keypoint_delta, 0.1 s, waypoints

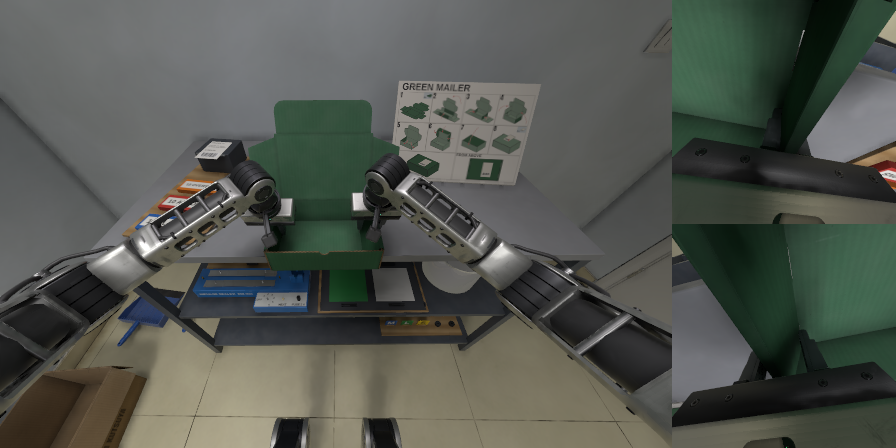R 88 421 410, -1 94 34, -100 0 -3, 41. L -149 434 402, 0 95 32, -100 0 -1, 9. Base. Head 0 46. Camera 452, 0 72 70, 100 0 0

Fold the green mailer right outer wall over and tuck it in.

R502501501467500500533501502 L502510496505499506496499505 B500500500 E501499
